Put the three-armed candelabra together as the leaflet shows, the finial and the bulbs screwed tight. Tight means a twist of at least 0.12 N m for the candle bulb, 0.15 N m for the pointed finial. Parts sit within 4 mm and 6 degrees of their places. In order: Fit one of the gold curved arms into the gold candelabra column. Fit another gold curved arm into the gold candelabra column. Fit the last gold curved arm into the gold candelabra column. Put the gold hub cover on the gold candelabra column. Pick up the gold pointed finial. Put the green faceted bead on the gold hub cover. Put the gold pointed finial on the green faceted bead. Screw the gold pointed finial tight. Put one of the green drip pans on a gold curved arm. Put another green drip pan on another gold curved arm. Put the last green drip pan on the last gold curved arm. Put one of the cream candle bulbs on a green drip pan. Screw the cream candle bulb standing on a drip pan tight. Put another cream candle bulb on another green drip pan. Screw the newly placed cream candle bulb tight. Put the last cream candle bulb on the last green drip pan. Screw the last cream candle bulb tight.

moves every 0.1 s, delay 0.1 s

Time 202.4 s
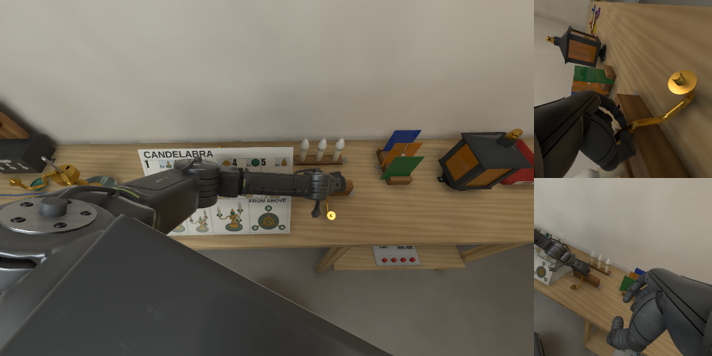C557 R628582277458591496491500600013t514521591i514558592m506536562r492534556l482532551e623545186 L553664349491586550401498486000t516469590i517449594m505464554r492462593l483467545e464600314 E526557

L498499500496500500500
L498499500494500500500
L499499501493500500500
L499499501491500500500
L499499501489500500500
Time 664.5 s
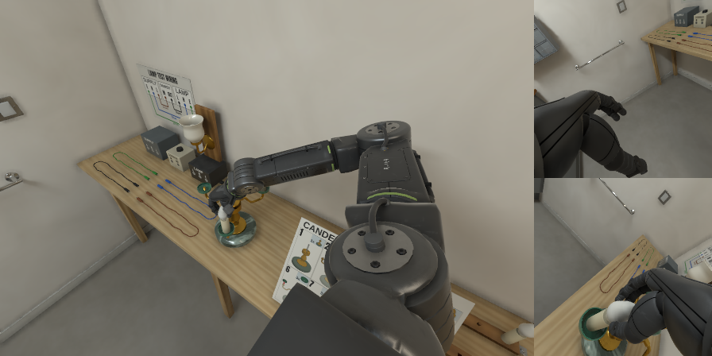C541 R469629361502600500414501551024t510520604i520557605m505557606r492534548l482534544e560561345 L388621221516596522581500441065t513499604i520422606m505422605r492466555l482467550e417546132 E447541

R501500500t507524492r500501499l500501499
hold
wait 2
R501500500500509500500t508524492r499501499
R501500500500516500500
R501500501500516500500
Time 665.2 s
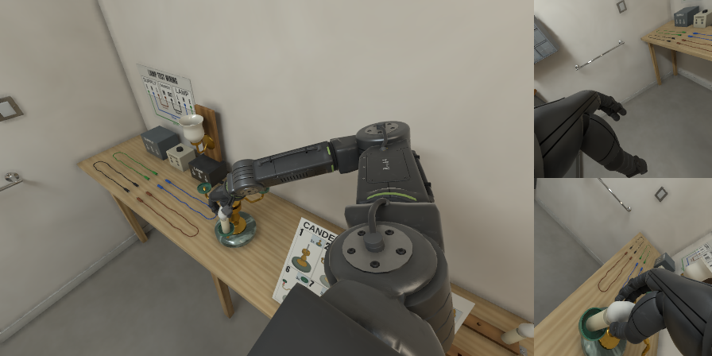C541 R469629361502600500416501554024t509520604i520557605m505557606r492535547l482535543e560561345 L388621221516596522581500441065t513499604i520422606m505422605r492466555l482467550e417546132 E447541

Rt510524492m499486494
R501499501500505501500
Rt512525492
hold
hold
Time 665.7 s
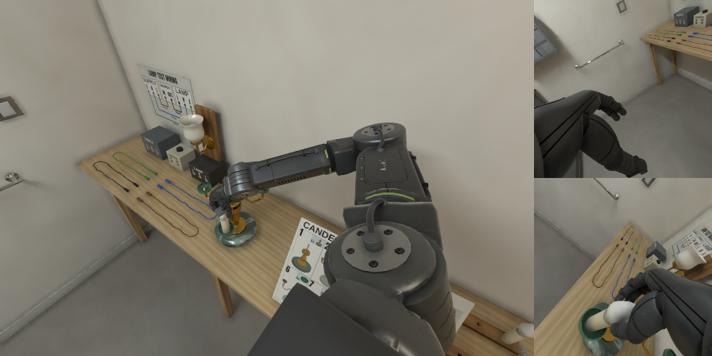C541 R469629361502600500424501565023t508521604i520556605m505557605r491536547l482535543e559562345 L388621221516596522581500441065t513499604i520422606m505422605r492466555l482467550e417546132 E447541

R501500500500510500500t513525491i498488496e495500502
R501500500500517500500
R501499499500517500500
hold
Rt514525491
